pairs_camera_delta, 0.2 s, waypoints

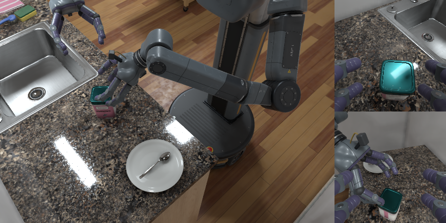R -280 -228 904, 38 93 -4, -90 35 -26, 109, tips 22 -67 177, 22 61 178, -22 61 178, -22 -61 178. L -217 -85 964, -73 43 53, -6 -82 57, 99, tips 22 64 176, 22 -55 176, -22 -56 176, -22 56 176. Camera 902, -2 -58 -82

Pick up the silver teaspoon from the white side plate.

R: position x=+5 y=+9 z=+24 rotation rx=-2.3 ry=+3.9 rz=+4.6 grip=+16 thumb thumb_x=+0 thumb_y=-5 thumb_z=-2 index index_x=+0 index_y=+11 index_z=-2 middle middle_x=+0 middle_y=+11 middle_z=-2 ring ring_x=+0 ring_y=-11 ring_z=-2 | L: position x=+21 y=+31 z=-19 rotation rx=+2.8 ry=+3.6 rz=-8.6 grip=-19 thumb thumb_x=+0 thumb_y=-9 thumb_z=+0 index index_x=+0 index_y=+12 index_z=-5 middle middle_x=+0 middle_y=+12 middle_z=-4 ring ring_x=+0 ring_y=-12 ring_z=-2
